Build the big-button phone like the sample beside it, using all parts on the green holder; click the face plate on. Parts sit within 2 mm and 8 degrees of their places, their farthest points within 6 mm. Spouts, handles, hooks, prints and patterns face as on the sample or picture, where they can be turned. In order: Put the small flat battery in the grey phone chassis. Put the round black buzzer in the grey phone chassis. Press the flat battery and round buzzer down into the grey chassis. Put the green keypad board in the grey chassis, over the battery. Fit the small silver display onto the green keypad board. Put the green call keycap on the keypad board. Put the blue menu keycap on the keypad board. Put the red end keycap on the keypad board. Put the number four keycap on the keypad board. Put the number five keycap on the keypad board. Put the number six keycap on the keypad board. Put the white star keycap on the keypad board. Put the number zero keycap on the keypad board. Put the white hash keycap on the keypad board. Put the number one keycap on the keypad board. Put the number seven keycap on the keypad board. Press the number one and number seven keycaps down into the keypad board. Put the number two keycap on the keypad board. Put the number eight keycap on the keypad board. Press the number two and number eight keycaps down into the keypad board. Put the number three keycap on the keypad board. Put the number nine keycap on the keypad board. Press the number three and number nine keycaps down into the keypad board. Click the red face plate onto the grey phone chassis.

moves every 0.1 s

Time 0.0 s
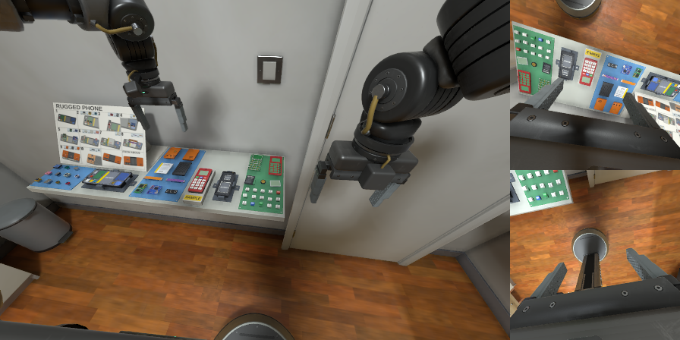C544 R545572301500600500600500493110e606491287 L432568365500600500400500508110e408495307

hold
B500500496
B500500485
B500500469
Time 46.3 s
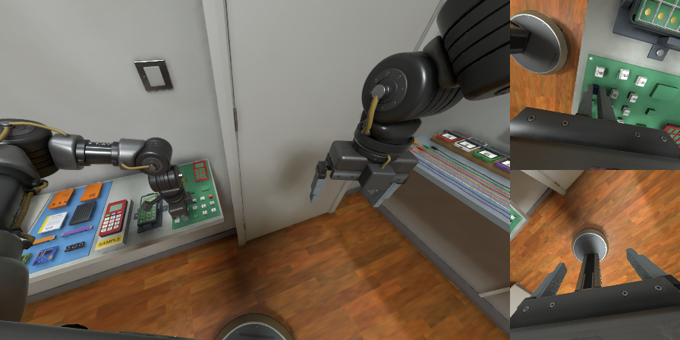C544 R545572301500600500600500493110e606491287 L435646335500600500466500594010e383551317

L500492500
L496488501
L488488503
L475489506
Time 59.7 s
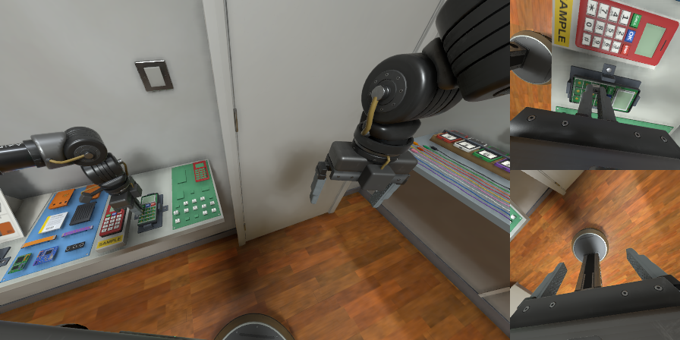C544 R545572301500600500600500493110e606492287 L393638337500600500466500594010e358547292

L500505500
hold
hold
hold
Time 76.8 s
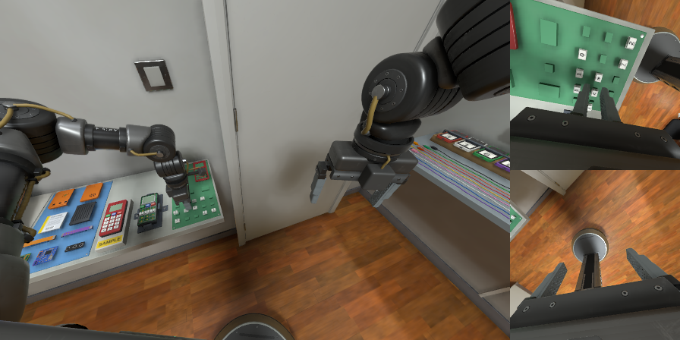C544 R545572301500600500600500493110e606491287 L437642346500600500534500406020e390543320

L512506502
L504505500
L499504500
hold
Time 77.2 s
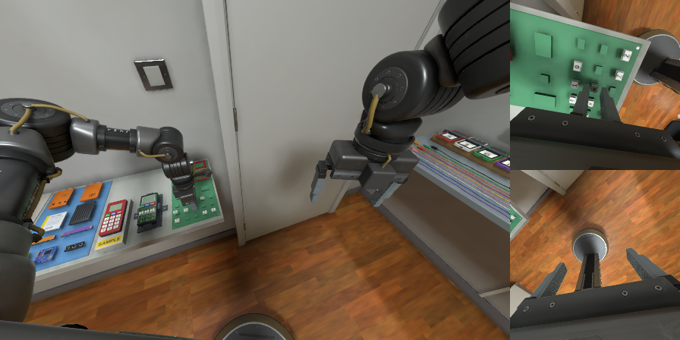C544 R545572301500600500600500493110e606491287 L440644347500600500534500406020e393544322

hold
hold
L500503500
L500506500
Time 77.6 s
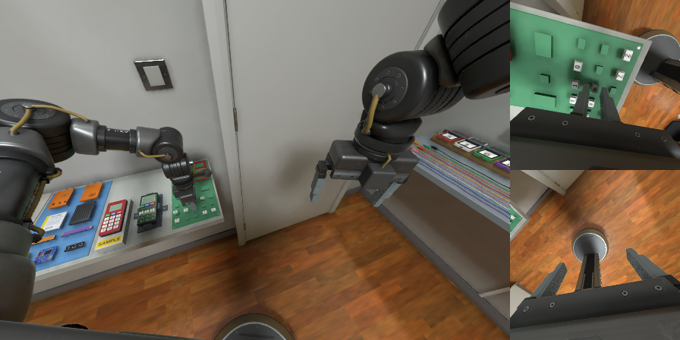C544 R545572301500600500600500493110e606491287 L439644347500600500534500406020e393544322

L499505500
L499502500
hold
L500500499500500500487
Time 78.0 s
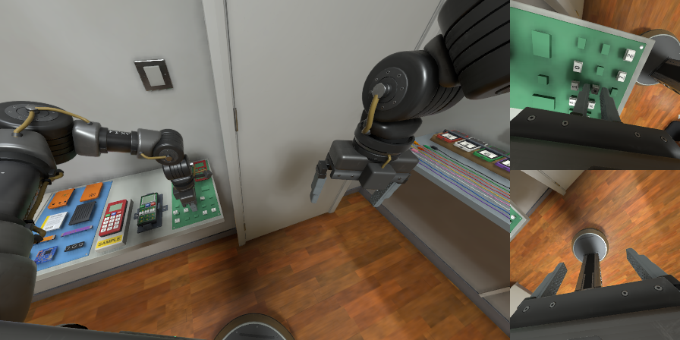C544 R545572301500600500600500493110e606491286 L439645347500600500534500406020e393545322

hold
L500500500
hold
L500499500
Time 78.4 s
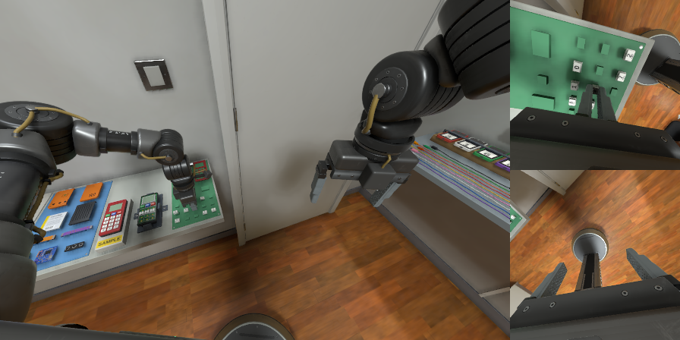C544 R545572301500600500600500493110e606491287 L439645347500600500534500406010e393545322

L500494500
L499489499500500500490
L494489497
L487491494
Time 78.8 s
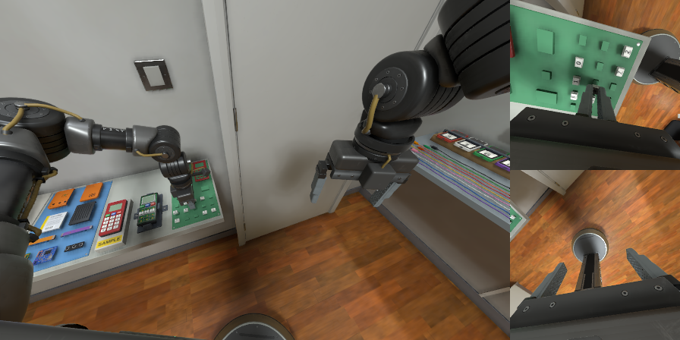C544 R545572301500600500600500493110e606491287 L438642346500600500534500406010e391543321

L474491490
L463491485
L455491481
L453492481
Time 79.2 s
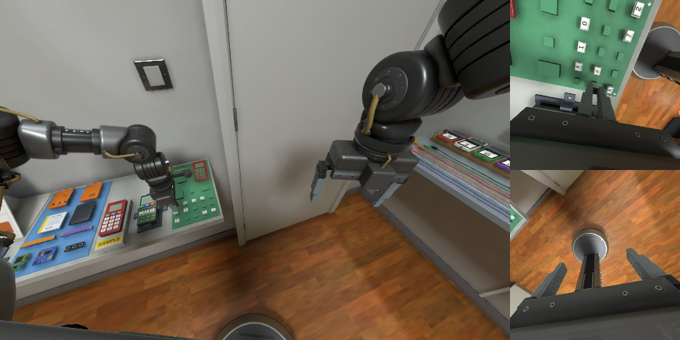C544 R545572301500600500600500493110e606491286 L422638340500600500534500406010e379541313

L453493481
L454494481e464498465
L455495481500499500500e466498463
L459497483
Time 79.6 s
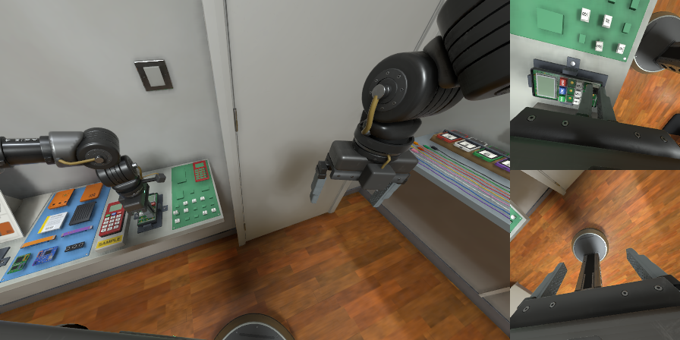C544 R545572301500600500600500493110e606491287 L404636332501600500535500406010e363541298

L468499487
L479502491
L490505497
L497507500500500501500
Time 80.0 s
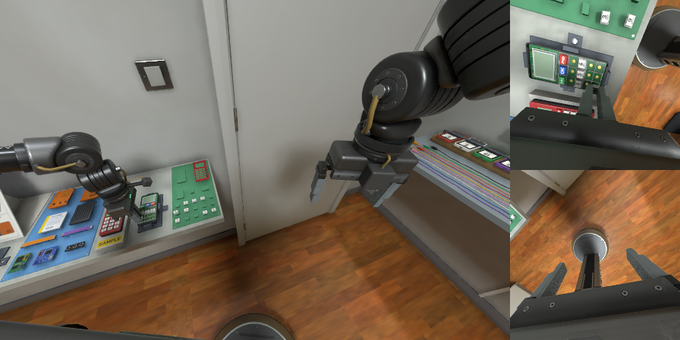C544 R545572301500600500600500493110e606491287 L396637330500600500535500406010e357543290

hold
hold
hold
L500500499
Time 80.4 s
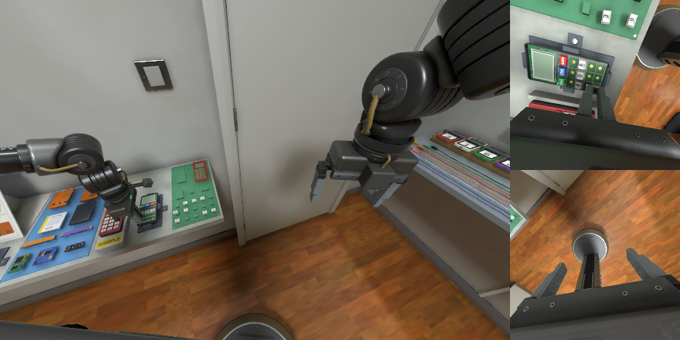C544 R545572301500600500600500493110e606491287 L396638330500600500535500406010e357543291

hold
L500502500
L500504499
L500507499
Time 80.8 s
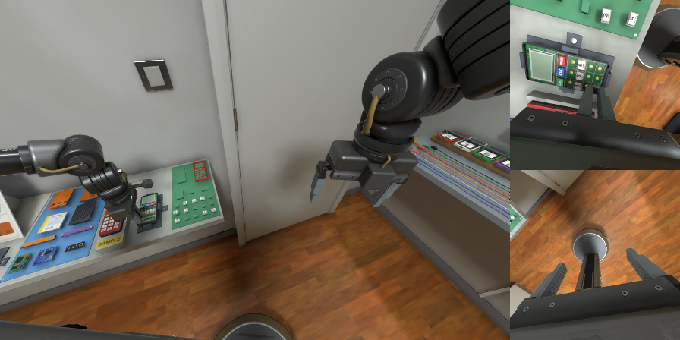C544 R545572301500600500600500493110e606491287 L396639329500600500535500406010e357543291

L500510499
L500510499
hold
hold
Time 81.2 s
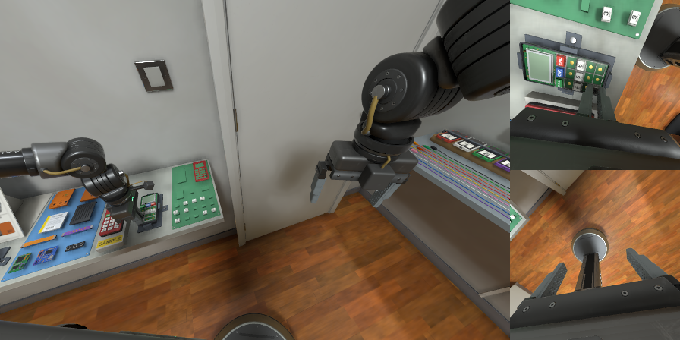C544 R545572301500600500600500493110e606491287 L395641330499600501535501406010e357545292

hold
L500504499
L500501499499501499510
L500500499
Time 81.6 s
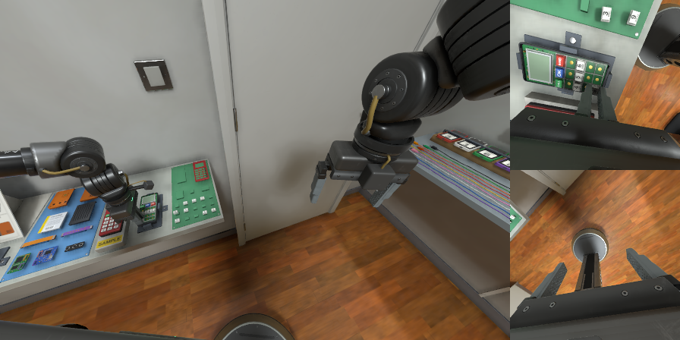C544 R545572301500600500600500493110e606491287 L396640329500600500534500406019e357544291

hold
L500500500
L500499500
L500495500
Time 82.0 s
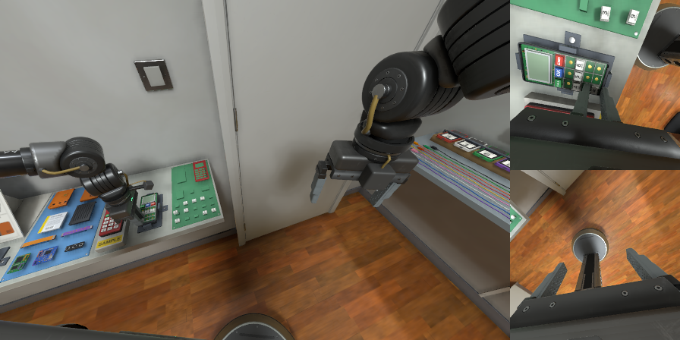C544 R545572301500600500600500493110e606491287 L396640329500600500534500406020e357544291

L501492501
L506492503
L512495507
L523498514
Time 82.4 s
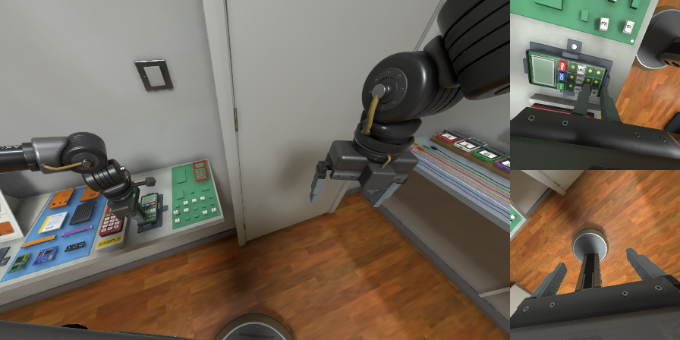C544 R545572301500600500600500493110e606491287 L399638331500600500534500406020e359543292

L532501520e524494530
L540502524e532494536
L544503526
L546503527
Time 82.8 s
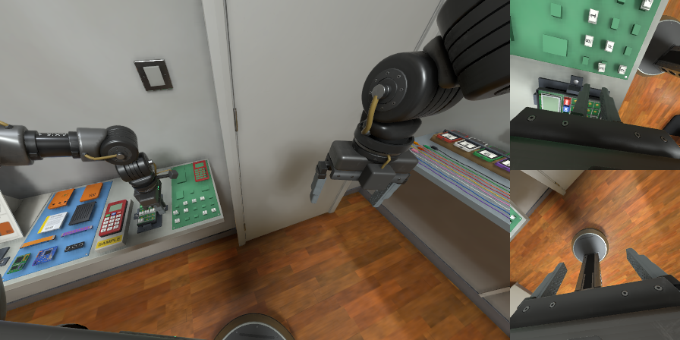C544 R545572301500600500600500493110e606491287 L415639341500600500534500406020e371541306

L546503527
L545504526
L545505526
L542506525
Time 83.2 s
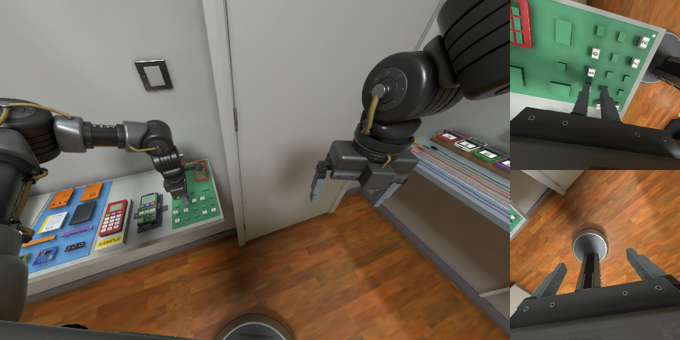C544 R545572301500600500600500493110e606491287 L434640352500600500534500406020e388543319

L538506523
L528505517
L518505510
L507505505
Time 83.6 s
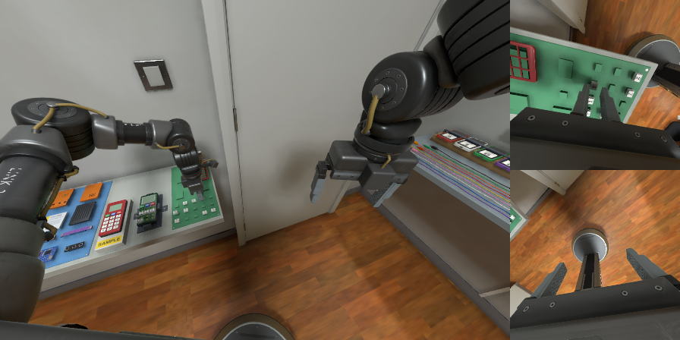C544 R545572301500600500600500493110e606491287 L444643358500600500534500406020e400545325

L502505502
hold
hold
hold
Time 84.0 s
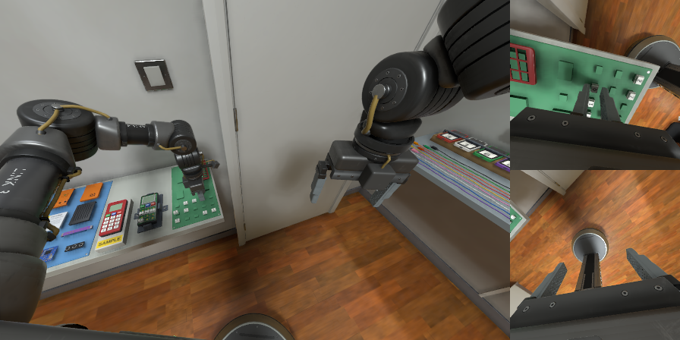C544 R545572301500600500600500493110e606491287 L445644358500600500534500406020e401546326

L499503500
L499506500
L499506500e503499501
Le503498501
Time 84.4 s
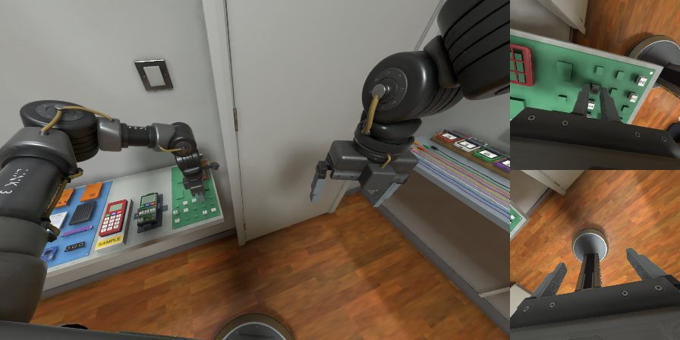C544 R545572301500600500600500493110e606491287 L444646359500600500534500406020e402547326

hold
hold
hold
L500500499500500500487
